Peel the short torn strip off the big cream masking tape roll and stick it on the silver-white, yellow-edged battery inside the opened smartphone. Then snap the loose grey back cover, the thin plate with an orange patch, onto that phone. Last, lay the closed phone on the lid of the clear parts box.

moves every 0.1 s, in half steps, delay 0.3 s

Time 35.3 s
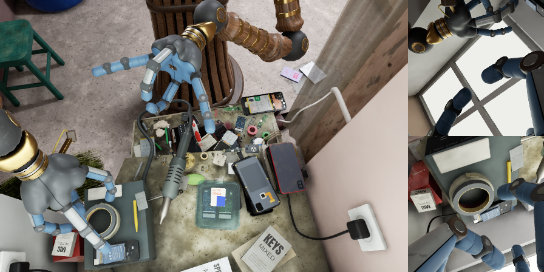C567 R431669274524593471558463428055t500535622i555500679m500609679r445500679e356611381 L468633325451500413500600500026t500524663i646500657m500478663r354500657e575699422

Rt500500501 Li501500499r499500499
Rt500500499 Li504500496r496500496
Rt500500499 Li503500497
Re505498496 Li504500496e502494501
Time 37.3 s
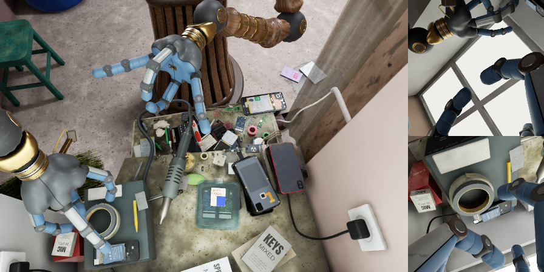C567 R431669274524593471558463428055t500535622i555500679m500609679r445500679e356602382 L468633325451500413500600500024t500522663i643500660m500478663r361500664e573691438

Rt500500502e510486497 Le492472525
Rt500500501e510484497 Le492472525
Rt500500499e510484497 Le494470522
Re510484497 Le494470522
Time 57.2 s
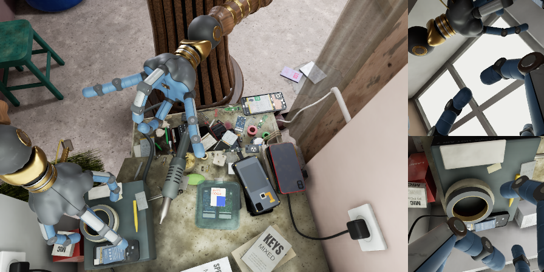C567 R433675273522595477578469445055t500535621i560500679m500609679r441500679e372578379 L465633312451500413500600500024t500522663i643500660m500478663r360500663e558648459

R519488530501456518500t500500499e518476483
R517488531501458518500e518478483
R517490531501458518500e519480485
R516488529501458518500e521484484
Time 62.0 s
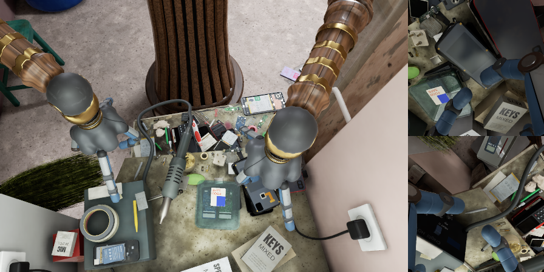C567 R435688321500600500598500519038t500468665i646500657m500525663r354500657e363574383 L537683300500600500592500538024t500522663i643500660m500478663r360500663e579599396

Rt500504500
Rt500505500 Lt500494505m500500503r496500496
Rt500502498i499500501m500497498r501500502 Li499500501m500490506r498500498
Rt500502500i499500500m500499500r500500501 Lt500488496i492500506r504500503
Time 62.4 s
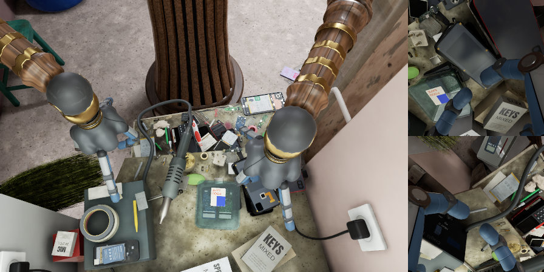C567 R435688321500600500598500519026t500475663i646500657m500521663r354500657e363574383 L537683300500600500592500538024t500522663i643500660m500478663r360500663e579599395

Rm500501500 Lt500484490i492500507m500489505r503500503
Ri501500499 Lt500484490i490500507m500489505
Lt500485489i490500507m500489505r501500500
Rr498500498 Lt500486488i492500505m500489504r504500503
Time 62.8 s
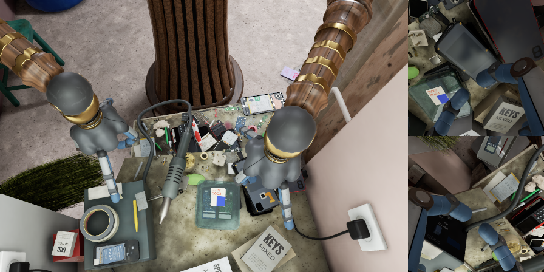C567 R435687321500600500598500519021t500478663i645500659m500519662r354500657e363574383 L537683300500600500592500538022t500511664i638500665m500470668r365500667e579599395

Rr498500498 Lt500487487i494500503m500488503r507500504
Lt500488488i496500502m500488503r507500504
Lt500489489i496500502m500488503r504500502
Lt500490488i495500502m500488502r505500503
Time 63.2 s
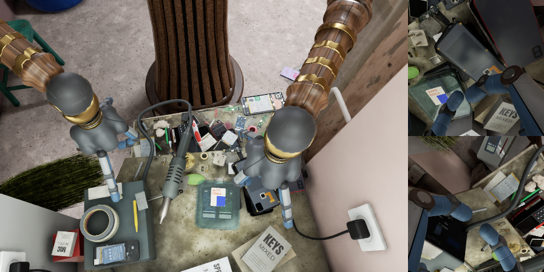C567 R435688321500600500598500519022t500479663i646500657m500521663r356500659e363574383 L537683300500600500592500538014t500491649i627500672m500457674r367500669e579599395

Rr497500497 Lt500490488m500488502r506500503
Lt500491488i496500502m500488501
R502500501 Lt500491488i495500502m500487501r503500501
R502506501 Lm500487500r503500501
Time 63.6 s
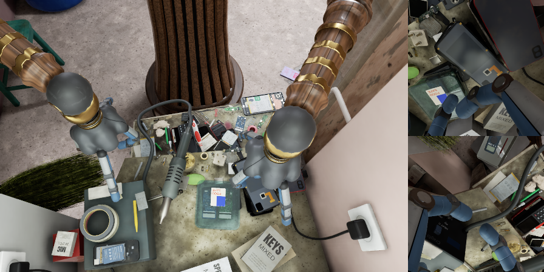C567 R435687321500600500598500519022t500479663i646500657m500521663r356500660e363574383 L537683300500600500592500538015t500478635i622500674m500444677r374500672e579599395

R501510504 Lm500487500r504500501
R501512504 Li496500501m500487499r504500501
R502510499 Lm500487499r504500501
R505506495 Li496500501m500487499r505500502
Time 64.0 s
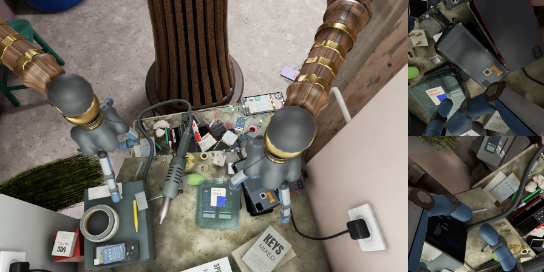C567 R435689320500600500598500519022t500479663i646500657m500521663r356500660e363574383 L537683300500600500592500538020t500466620i616500677m500426679r381500675e579599395

R506500492 Li496500501m500487498r505500502
R508498490r497500498 Li496500501m500487498r505500501
R507498488r497500497e521500486 Li496500501m500487497
R507498488e521498486 Li496500500m500487497r503500500
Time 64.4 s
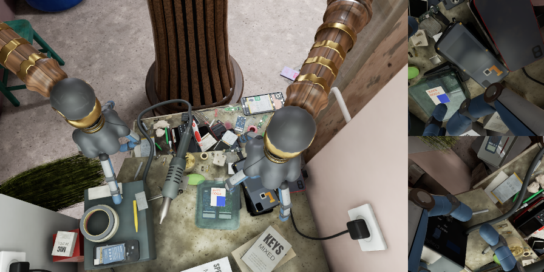C567 R435691319500600500598500519022t500479663i646500657m500521663r356500660e364576383 L537683300500600500592500538036t500466619i611500678m500410678r387500677e579599395

R504490493 Lt500501499i497500500m500487496r504500501
R502482501 Li496500500m500488496r505500501
R500476506r500500501 Li495500500m500488495r505500501
R498474509 Lt500500499i495500500m500488495r504500500
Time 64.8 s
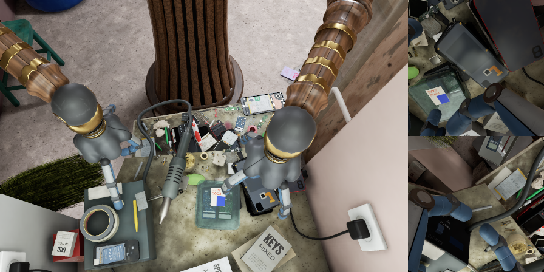C567 R437691316500600500598500519022t500479663i646500657m500521663r354500657e367575381 L537683300500600500592500538052t500466619i606500679m500394674r392500678e579600395

R498480509 Li495500500m500490496r504500500
Lt500500499i495500500m500493497r504500500
Li495500500m500494497r504500500
Li495500500m500495498r504500500
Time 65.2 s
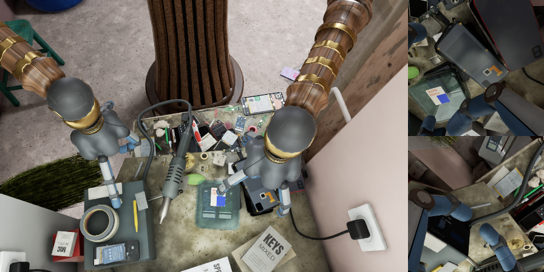C567 R436686317500600499598500519022t500479663i646500657m500521663r354500657e365573381 L537683300500600500592500538068t500467618i600500679m500379669r398500679e579599395

Lt500500501m500496498r504500500
Lt500500502m500496499r504500500
Lt500522532i547500484m500565514r456500483
Lt500559554i549500482m500559514r453500482
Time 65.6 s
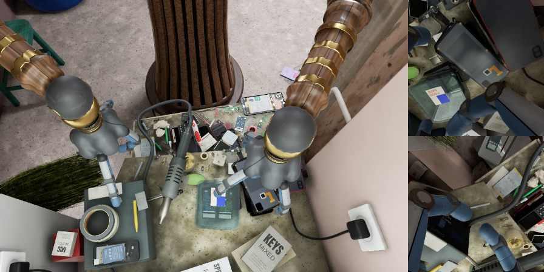C567 R436686317500600500598500519022t500479663i646500657m500521663r355500658e365573381 L537683300500600500592500538076t500467617i594500679m500371666r403500679e579599395

Lt500595551i534500484m500540507r466500484
Lt500581527i513500490m500509499r488500492
Lt500555507i508500494m500495500r492500494
Lt500529501m500489500
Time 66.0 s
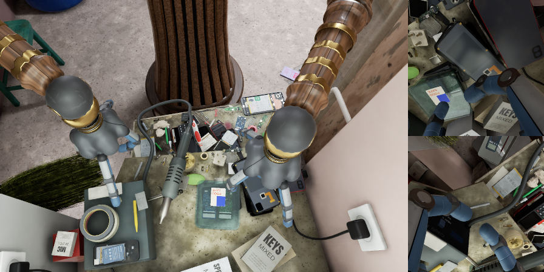C567 R436686317500600500598500519022t500479663i646500657m500521663r355500658e365573381 L537683300500600500592500538065t500507663i636500666m500423679r364500665e579599395

Lt500521499m500484500
Lt500515499m500483500
Lt500517499m500484499
R501490502 L499494504501500504500t500493500m500507499
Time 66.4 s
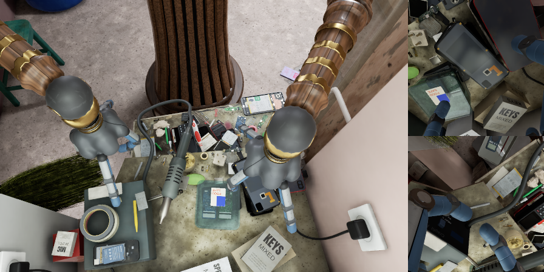C567 R436686317500600500598500519022t500479663i646500657m500521663r355500658e365573381 L537683300500600500592500538145t500583680i646500657m500418679r354500657e579599395

R501474502 L490482509500496508500t500478500m500511500
R502454506501500496500 L479462516502492516500t500482499m500511500
R502436514501498489500e474474509 L466438526505486528500t500494499m500510500e519500507
R500430523504496478500e457480524 L455422531508482535500t500503500m500512500
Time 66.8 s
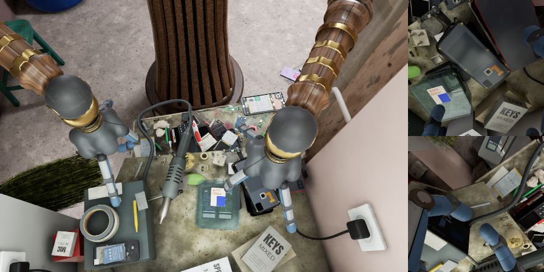C567 R436684317500600500598500519022t500479663i646500657m500521663r355500658e364572381 L536682300498600501592501539161t500590680i646500658m500409679r354500657e579599396

R499440534506494463500e438508552 L449414533507480540500t500502500m500512500
R498454544508494452500 L443414534507478542500t500496500m500512500
R496462547510494447500 L442422537510478543500t500491500m500512500
R498464546510492445500 L442436537510478545500t500491500m500512500
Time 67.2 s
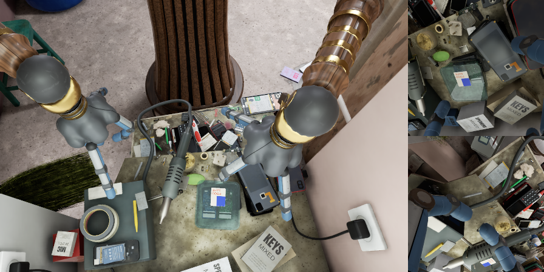C567 R437671321512599502597488521022t500479663i646500657m500521663r355500658e357567385 L527668305477597502585519549137t500579679i646500658m500423679r354500657e585601399

R500466546510492445500 L441450535510478545500t500490500m500512500
R501466548510492445500e481576574 L440460537508478545500t500489500m500512500
R501466548509492444500e492576569 L440464539509476547500t500488500m500512500
R503466547509492444500 L440466539509476547500t500488500m500512499
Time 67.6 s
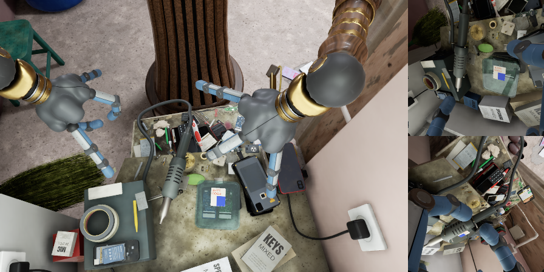C567 R437662331548587509584451524022t500479663i646500657m500521663r355500658e342577403 L513652313447585501565539565113t500570679i646500658m500437679r354500657e587609407

R503466547512492445500 L438466538509478547500t500488500m500512494e469560562
R503468549512492445500 L438466538509478547500t500487498m500512489
R503468549510492445500 L438466540508476545500t500487492m500511487
R505468548510492445500e537570536 L436468540508476545500t500488489m500512490
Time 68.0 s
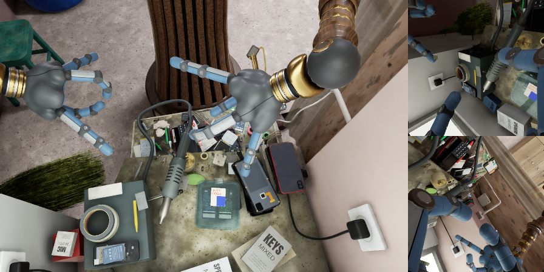C567 R438654341578560518556421524022t500479663i646500657m500521663r355500658e338593420 L498643320423563494537552577083t500555679i646500658m500452678r354500657e583623420

R505468548510492445500e541564528 L436468540507476548500t500490488m500511495
R504470546510492447500e546560523 L435470536506478546500t500488492m500510498
R505474540508492454500e544550515 L429474530507480540500t500491495
R506482529505494465500e537536506 L423484515505484532500m500506499
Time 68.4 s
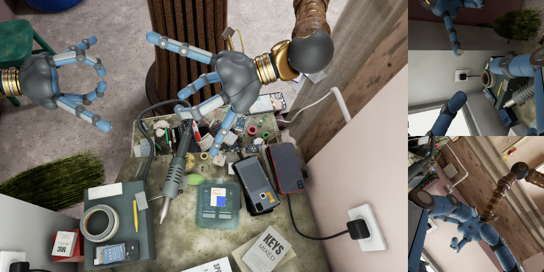C567 R438645351594524526519404520022t500479663i646500657m500521663r355500658e344609432 L484635328408535482504554584050t500538669i646500658m500468664r354500657e573637436

R507490517505496480500 L418500496503490520500t500497500
R505496509502498491500 L425508483501494510500t500497500m500502500
L443510482t500496500
L466506489t500498499
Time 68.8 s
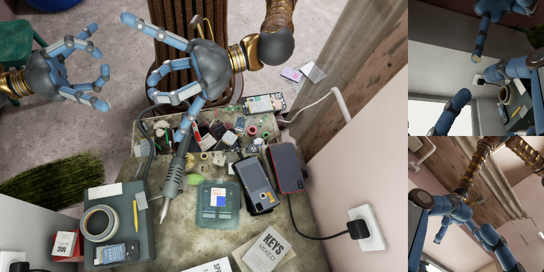C567 R439639359595494530489402515022t500479663i646500657m500521663r355500658e352620437 L467630332405512470479548585031t500527663i646500658m500477663r354500657e559646451

L487502497t500497498i499500501m500504498r501500501
Lt500499500i500500499m500501500r501500500
L502498506t500498499i499500501m500503498r501500501
Lt500499501i502500498m500498501r498500498
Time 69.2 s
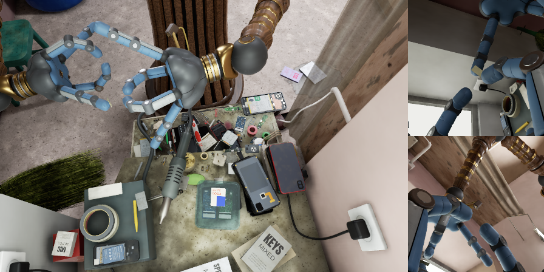C567 R439639359595492531487402515022t500479663i646500657m500521663r355500658e353621438 L456631328405509469477547585026t500524663i646500658m500478663r354500657e557645447

R502498501
Li503500497r498500498
R502498501 Lr498500498
R502498501
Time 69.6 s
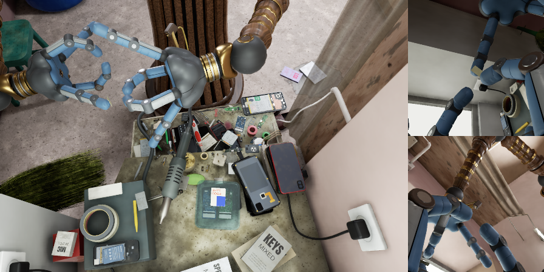C567 R439639359595492531487402515022t500479663i646500657m500521663r355500658e353621438 L456631328405509469476547585022t500522662i644500659m500480662r356500659e557645447

Li503500497r497500497
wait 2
L496498501502500501500r496500496
L490496501505500503500
L481496499505498505500
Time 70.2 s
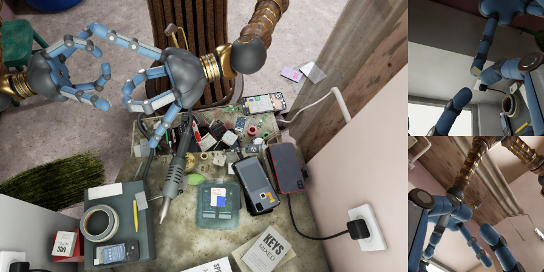C567 R439639359595492531487402515022t500479663i646500657m500521663r355500658e353621438 L456631328405509469476547585024t500522663i643500660m500478663r357500660e557645447

L475496499505498505500
L475496499505498505500
L479496498
L487498497
